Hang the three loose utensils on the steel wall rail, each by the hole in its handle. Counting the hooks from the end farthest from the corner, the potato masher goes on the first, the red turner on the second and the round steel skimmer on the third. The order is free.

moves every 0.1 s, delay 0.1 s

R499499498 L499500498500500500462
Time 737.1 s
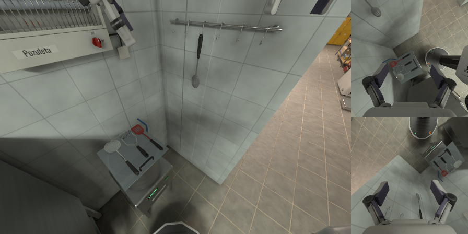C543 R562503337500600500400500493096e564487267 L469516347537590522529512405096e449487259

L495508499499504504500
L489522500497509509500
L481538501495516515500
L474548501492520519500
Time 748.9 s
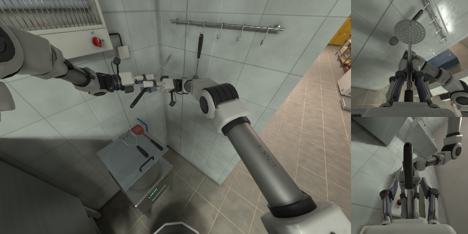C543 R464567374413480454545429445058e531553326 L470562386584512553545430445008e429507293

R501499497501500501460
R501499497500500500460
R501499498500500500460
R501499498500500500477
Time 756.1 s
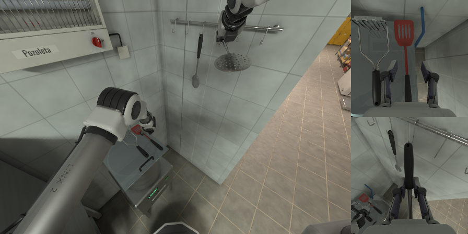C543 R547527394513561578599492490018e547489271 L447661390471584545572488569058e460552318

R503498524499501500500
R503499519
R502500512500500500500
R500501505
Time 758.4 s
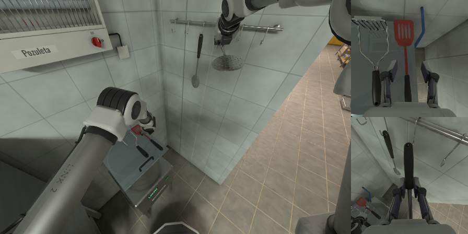C543 R548532405514562577599492489018e549494283 L447662390471584545572488569058e460552318

R501504500506501495500
R501507500508501493500
R500507500508501493500
R500506500507501494500
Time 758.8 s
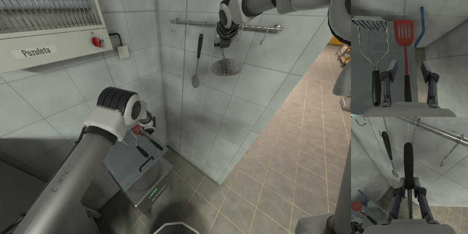C543 R549534405518556581598487487018e547494282 L447662390471584545572488569058e460552318

R500506500506501495500
R500506500505501496500
R499505499505501496500
R500504500505501496500
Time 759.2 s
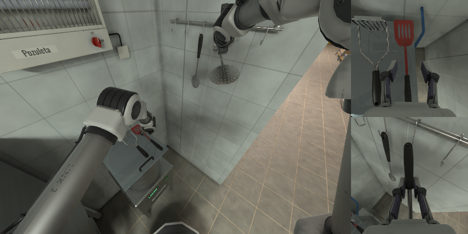C543 R549537406523548585597482485018e544494282 L447662390471584545572488569058e460552318

R500504499505501496500
R500504500505502496500
R500504500505502496500
R500504500505502497500
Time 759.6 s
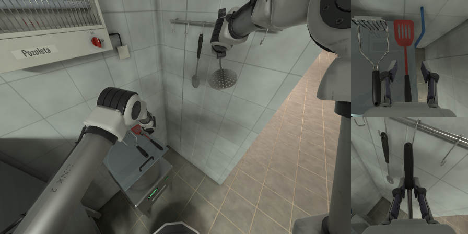C543 R549538406526541587596478482018e542495282 L447662390471584545572488569058e460552318

R500504500505501497500 L499501499500500501500
R500504500505502496500 L496509501501498505500
R501505501506502496500 L493519504501496509500
R501506502507502496500 L490527505502494512500
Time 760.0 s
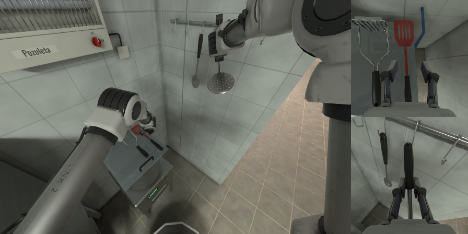C543 R549540407530534589594475478018e540496284 L447663390469583545572490569058e460553318

R501507503508502495500 L490528506504494514500
R500507504509503495500 L491524505504495512500
R501508504511504495500 L493520503504496509500
R501509506514504495500 L494516502503497505500
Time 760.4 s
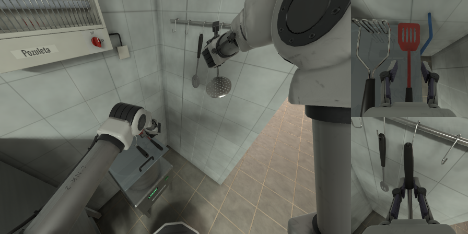C543 R550543409534523591592471473018e537498286 L443673393452576545567498574058e461569321

R500510508517504496500 L495514502502499503500
R499511511519503498500 L496508502
R499512513521502501500 L498504500
R498511514522501502500
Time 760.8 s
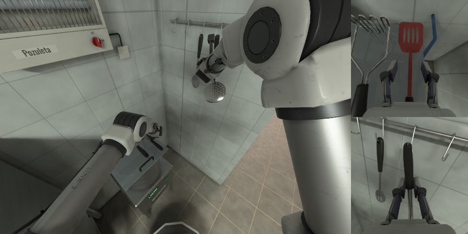C543 R550547413540501592589473462018e534505295 L441679394448572545565500576058e460577322

R498510516521501503500
R499511520521502502500
R500508520521503502500
R501505517520505500500
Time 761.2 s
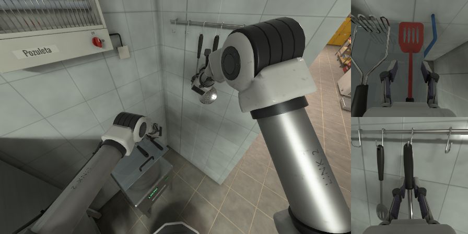C543 R549552419542476588588488455018e533518308 L441679395448572546566500575058e459577322

R502503515519506498500
R504501512516508495500
R505501509513508494500
R505501506509507495500
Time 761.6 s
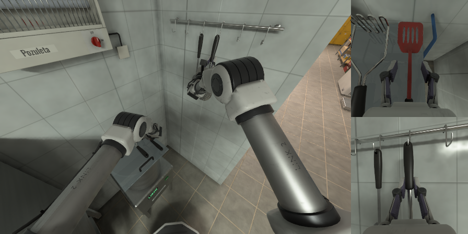C543 R549555426547453575584499446018e535535319 L441679394448572546566500575058e460577321

R504500503506505496500
R502500501503503498500
R500500499
hold
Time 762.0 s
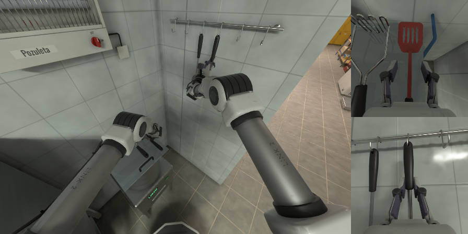C543 R551555429550444566580500440018e537545325 L441679394448572546566500575058e459577321

hold
hold
R500499498501500500540 L500499498500500500460
L500499498500500500460
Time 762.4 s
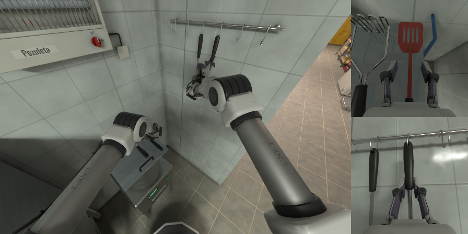C543 R551555429550444566580500439018e537546325 L441679394448572546566500575058e459577321

L500499498500500500460
L500498498500500500467
hold
hold
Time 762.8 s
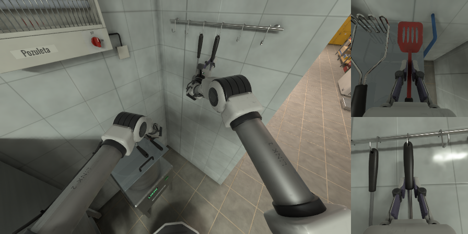C543 R551555429550443565580501439018e537546325 L441679394448572545566500576009e460577321

L499499499
hold
R499500496 L499497499
R494503487500501501500 L499484500500500499500
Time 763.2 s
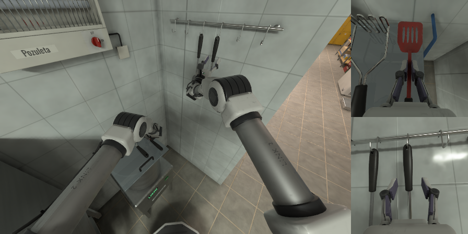C543 R551555429550443565580501439058e537546325 L441679394448572545566500576008e459577321

R490506475500503502500 L499470502500501497500
R495507463502508504500 L499458507500504492500
R505506456503514506500 L498455511501506487500
R517505452504520509500 L500453517503510482500
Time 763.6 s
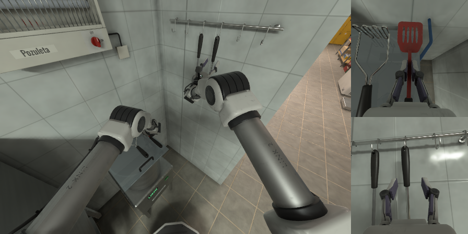C543 R549558421554444563577503436058e533542322 L441670396452574546567497574008e459568320

R526506449503525511500 L502452521505512478500
R531506448503528512500 L505452520507514476500
R532508447502529513500 L507451517509515475500
R530509447501529514500 L509452510510516475500
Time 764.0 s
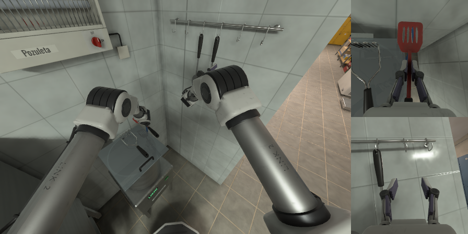C543 R557560403576450542555514418058e529538319 L442652404480581556573475563008e451550319

R528511448500528515500 L510454504512515475500
R525513450499528517500 L512456497514514475500
R523516453498527518500 L514458492516513475500
R520519457498526519500 L517462488517513475500
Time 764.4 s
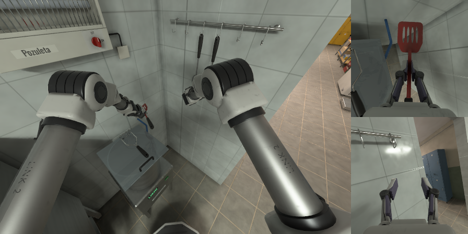C543 R568565384593466512519520404058e529533316 L446634407517572567570443543008e439538316

R517521460498525521500 L519464486517512476500
R513523465499523522500 L522465484518511476500
R510524468499522523500 L526463482519510477500
R506525471500520525500 L529460479520510477500
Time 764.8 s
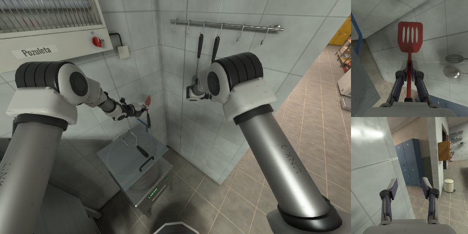C543 R575573369598491482483518403058e532530316 L453620403546546576553417517008e432532313

R503526475501519526500 L531457477520511478500
R498527480502518527500 L531452474521512479500
R494528485502517527500 L530450473520512480500
R488527490503515527500 L527450473519512481500
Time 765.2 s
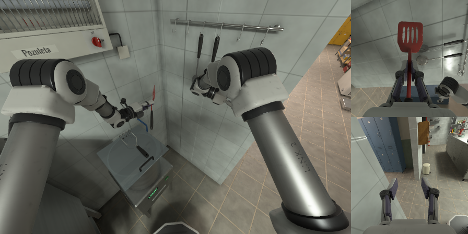C543 R576583360588522458455508411058e538528316 L464604395565510576528405489008e432531312

R485526493504514527500 L524454474516512483500
R480524497505514528500 L518461476514511486500
R477523501506514528500 L513468479511510489500
R472521504507514527500 L509477484509507492500
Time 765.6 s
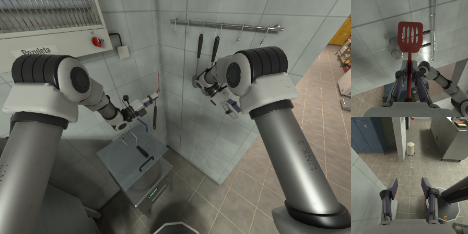C543 R570593358565552445439492421058e543527318 L473586385573479565504406466008e436528311

R468518507507513527500 L507483488506505494500
R463514510507513528500 L504491493
R460512513506513528500
R456508514506513528500 L500499498
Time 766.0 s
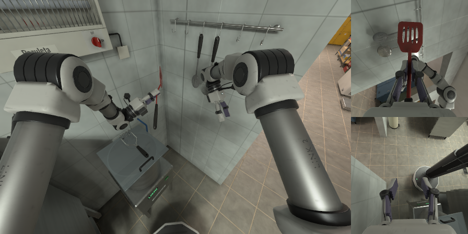C543 R558601361532575442432475431058e548529319 L476579381575468557493410458008e438528311

R452504515505512528500
R448499515505511529500
R445495514503511529500
R441490512502510530500
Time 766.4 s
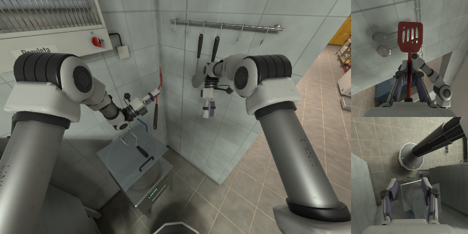C543 R540603367493583445435454440058e550532322 L476579381575468557493410458008e438528310

R438486510500509530500
R436481507498507530500
R436478503496505530500
R438476498494503530500
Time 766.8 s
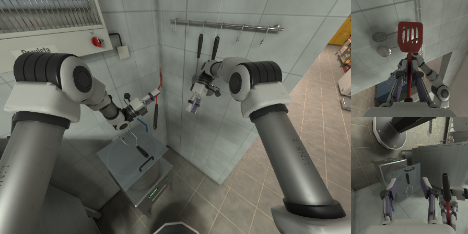C543 R516598372457574448450432446058e549537324 L476579381575468557493410458008e438528311

R441476493493502528500
R444479486493500524500
R446484479494499521500
R452490476495498517500
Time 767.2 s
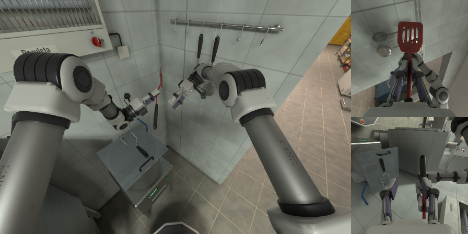C543 R494589371433549444476415453058e543542325 L476579381575468557493410458008e438528310

R460495476496499512500
R473500480497499507500
R483503485
R494503492
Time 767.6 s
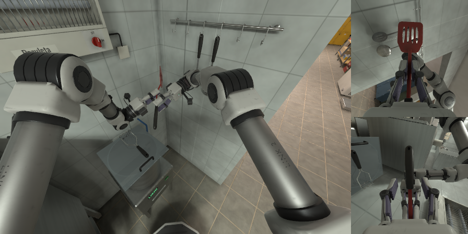C543 R477587363427534441492410458058e534541322 L476579381575467557493410458008e439528311

hold
R501500497
hold
hold
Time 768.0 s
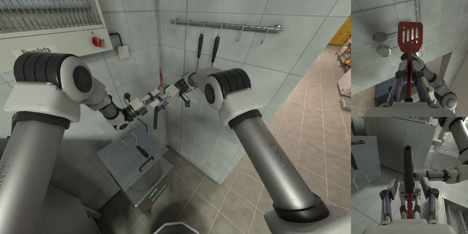C543 R476588362427533440493409458058e533541322 L476579381575468557493410458008e438528311

R501499498
hold
R502499499 L502498498
hold
hold
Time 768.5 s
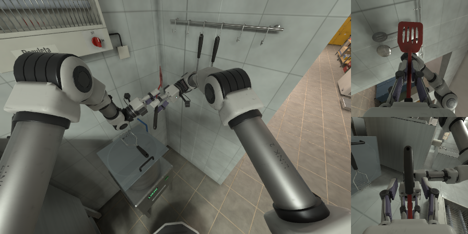C543 R476588362427533440493409458058e533541322 L476579381575468557493410458008e438528311

hold
hold
R501499498500500500460
R501499498500500500460
R501499498500500500460
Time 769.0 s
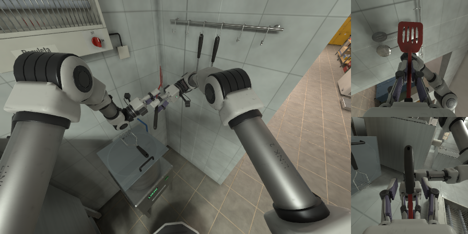C543 R476588362427533440493409458057e533541322 L476579381575468557493410458008e439527310

R501499498500500500460
R501500498500500500480
hold
hold
